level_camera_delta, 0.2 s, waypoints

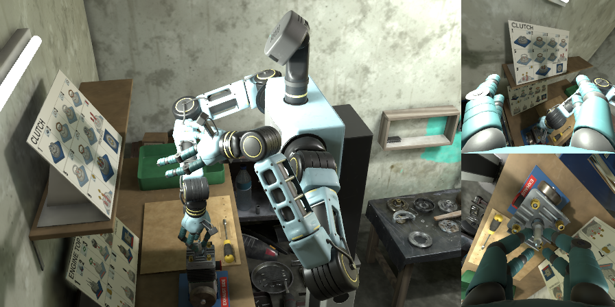R -142 1069 1119, -7 100 7, -73 -1 -69, 14, tips 19 -15 131, 19 15 131, -19 14 131, -19 -15 131. L -136 610 953, -82 32 47, 41 -24 88, 112, tips 19 66 131, 19 -66 131, -19 -66 131, -19 66 131. Base. Camera 1305, -2 55 83, 100 3 0

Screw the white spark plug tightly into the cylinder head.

R494500490500421500501t500500500m500499500r500500500 L500500501500500500500 B500500500
